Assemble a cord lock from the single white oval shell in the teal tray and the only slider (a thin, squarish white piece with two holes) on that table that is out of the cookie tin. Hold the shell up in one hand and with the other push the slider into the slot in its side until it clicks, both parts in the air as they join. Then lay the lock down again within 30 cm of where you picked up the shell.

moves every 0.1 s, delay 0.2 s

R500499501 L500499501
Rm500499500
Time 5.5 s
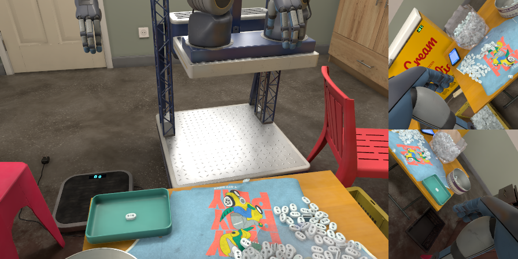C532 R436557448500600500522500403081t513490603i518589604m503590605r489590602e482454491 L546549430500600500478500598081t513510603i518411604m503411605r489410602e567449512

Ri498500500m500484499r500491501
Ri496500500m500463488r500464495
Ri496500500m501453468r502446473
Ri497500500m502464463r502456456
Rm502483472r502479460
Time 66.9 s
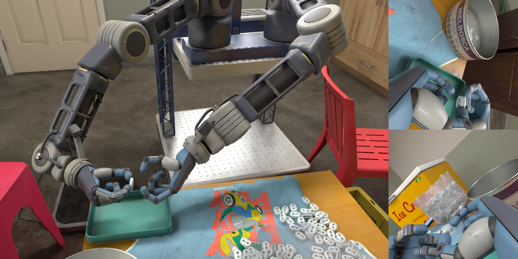C532 R467603366600500505505500400009t516523591i515553592m505538552r491536546e454554441 L470601368401494484496415552015t514480590i514442592m506463562r492466555e572547436

L499500502518497503500
L500501502518497503500
L498500502519497503500e497509501
L498500503519497503500
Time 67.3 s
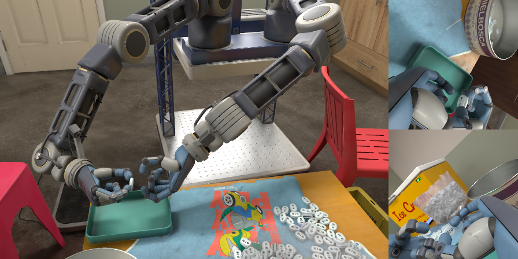C532 R467603366600500505505500400009t516523591i515553592m505538552r491536546e454554441 L470602368403495478499404526015t514480590i514442592m506463562r492466555e572548436

L498499502518497503500
L497499502518497503500e494510502
Rt499509496 L497500502518497503500
L499499501518497503500
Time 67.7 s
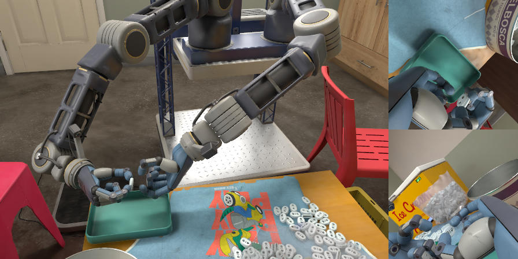C532 R467603366600500505505500400009t516523591i515553592m505538552r491536546e454554441 L469602368404498472503400498015t514480590i514442592m506463562r492466555e570551437

L498498501516498503500
L498498501514498502500e490508503
L499498501508498501500
hold
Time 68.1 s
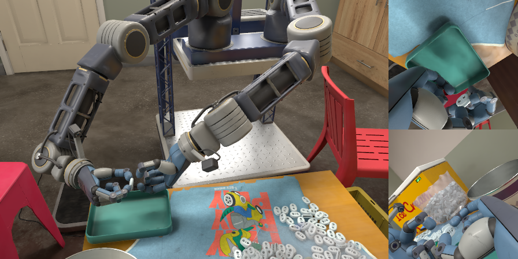C532 R467603366600500505505500400009t515523591i515553592m505538552r491536546e454554441 L468602368405501469508404474015t514480590i514442592m506463562r492466555e565554437

L500498501500500500500
hold
hold
L495499498501499500500
L491500497502499500500
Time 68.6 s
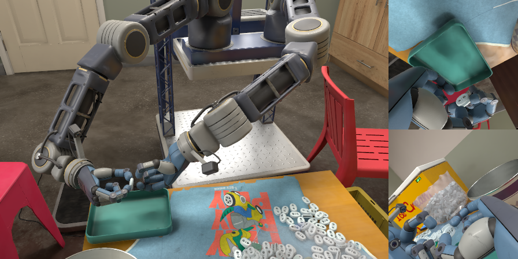C532 R467603366600500505505500400009t515523591i515553592m505538552r491536546e454554441 L468602368405502468508404471015t514480590i514442592m506463562r492466555e565555437

L491500498
L494500498
hold
hold
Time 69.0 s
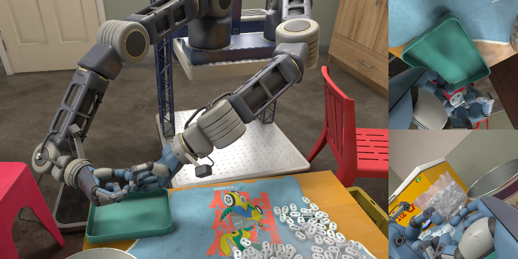C532 R467603366600500505505500400009t515523591i515553592m505538552r491536546e454554441 L464603367406502467508405470015t514480590i514442592m506463562r492466555e558556439

L501498500500499501500
hold
hold
L500499501t500495500i501505500
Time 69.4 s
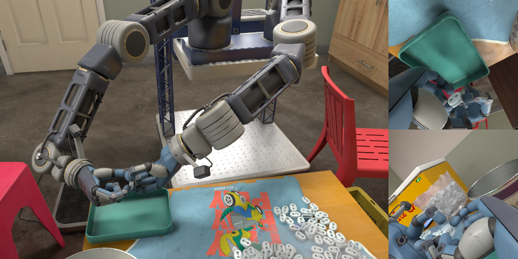C532 R467603366600500505505500400009t515523591i515553592m505538552r491536546e454554441 L464603367406502466509405470015t514480590i514442592m506463562r492466555e558556439

hold
L500498500i501505500
Li500505500
Lt500499500i499500500
hold
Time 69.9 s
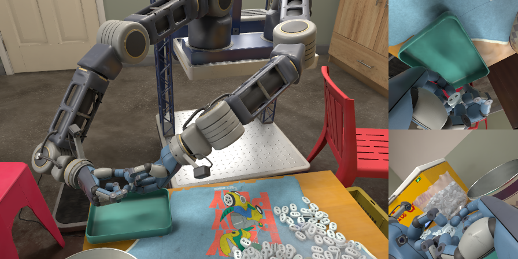C532 R467603366600500505505500400009t515523591i515553592m505538552r491536546e454554441 L464603367406502466509405470008t514476590i515446592m506463562r492466555e558556439

Lt500500499i501503498
Lt500497498i501507497m500500498r500500498
Lt501493497i502510496m500500497
Li502509496r500500497
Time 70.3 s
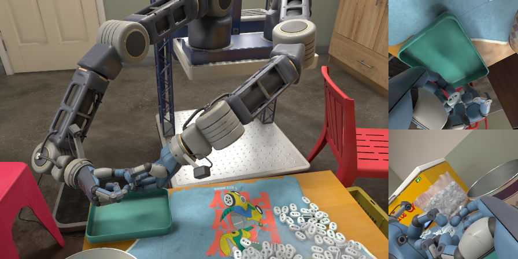C532 R467603366600500505505500400009t515523591i515553592m505538552r491536546e454554441 L464603367406502466509405470007t514475590i515447591m506463562r492466555e558556439

Lt501492497i502510496m500500497
Lm500500497r500500498
Lr500500498
Rt498509496 Lm500500497r500500498
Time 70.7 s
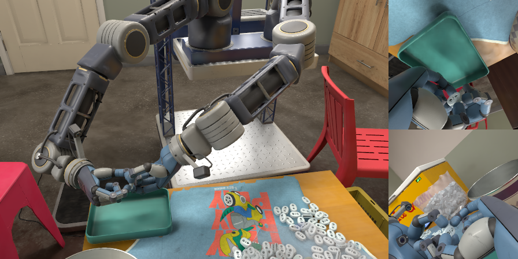C532 R467603366600500505505500400009t515523591i515553592m505538552r491536546e454554441 L464603367406502466509405470005t514473589i516449591m506463558r492466552e558556439

Lr500500498
Lm500500498r500500498
Lm500500498r500499498
hold
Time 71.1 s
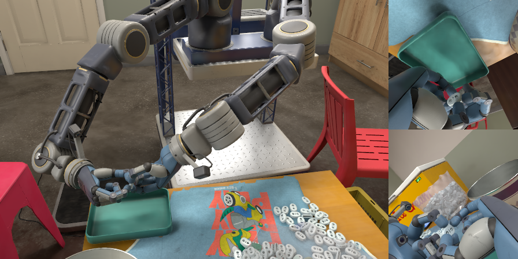C532 R467603366600500505505500400009t513524591i515553592m505538552r491536546e454554441 L464603367406502466509405470005t514474589i516449591m506463555r492466550e558556439

hold
Lt501492497m500499499r500499499
hold
Rt503508497
hold
